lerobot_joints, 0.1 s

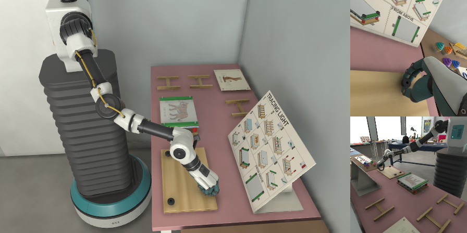R joints 17 48 51 36 -45 16, 417 -701 29, -1 0 -100, 77 -64 -1, 18, tips 15 30 124, 24 63 125, 6 63 125, -10 40 59, -21 40 54. Torso joints 446. Base. Camera 143 -1299 906, 19 76 -62, 97 -24 1
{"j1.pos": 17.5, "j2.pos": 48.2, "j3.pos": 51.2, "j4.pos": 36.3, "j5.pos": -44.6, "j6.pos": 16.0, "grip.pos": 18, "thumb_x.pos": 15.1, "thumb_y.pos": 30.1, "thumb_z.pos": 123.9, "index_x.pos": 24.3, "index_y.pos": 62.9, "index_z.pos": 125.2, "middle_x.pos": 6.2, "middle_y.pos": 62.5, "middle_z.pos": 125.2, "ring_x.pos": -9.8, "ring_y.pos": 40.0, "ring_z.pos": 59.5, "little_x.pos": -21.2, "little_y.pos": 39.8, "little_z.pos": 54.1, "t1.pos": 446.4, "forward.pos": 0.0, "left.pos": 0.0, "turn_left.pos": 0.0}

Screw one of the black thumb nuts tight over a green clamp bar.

{"j1.pos": 14.9, "j2.pos": 49.5, "j3.pos": 55.6, "j4.pos": 36.6, "j5.pos": -45.8, "j6.pos": 18.6, "grip.pos": 3, "thumb_x.pos": 16.1, "thumb_y.pos": 45.1, "thumb_z.pos": 119.9, "index_x.pos": 23.1, "index_y.pos": 55.3, "index_z.pos": 123.1, "middle_x.pos": 5.9, "middle_y.pos": 55.7, "middle_z.pos": 122.7, "ring_x.pos": -9.8, "ring_y.pos": 41.1, "ring_z.pos": 57.2, "little_x.pos": -21.2, "little_y.pos": 40.8, "little_z.pos": 52.1, "t1.pos": 446.4, "forward.pos": 0.1, "left.pos": 0.0, "turn_left.pos": 0.0}
